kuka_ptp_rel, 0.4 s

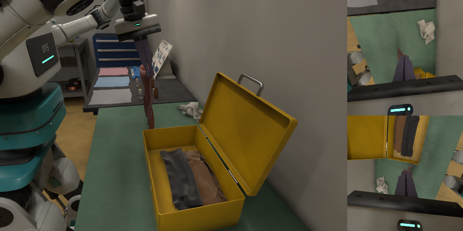R joints 123 16 -95 93 109 -89 -17, 456 -21 326, 23 1 -97, -97 -4 -23, 3. L joints 110 47 -78 108 100 -105 -25, 448 208 326, 23 1 -97, 97 3 23, 3. Torso joints 363. Base. Camera 398 -687 511, 19 87 -46, 98 -20 3

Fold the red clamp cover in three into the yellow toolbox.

R: PTP_REL {A1 0.80, A2 0.85, A3 0.62, A4 -0.10, A5 0.56, A6 -0.95, A7 -0.67}
R: GRIP(3.0)
L: PTP_REL {A1 2.31, A2 -1.08, A3 -1.04, A4 -0.56, A5 0.86, A6 0.14, A7 0.64}
L: GRIP(0.0)
SET_torso({t1 -0.8})
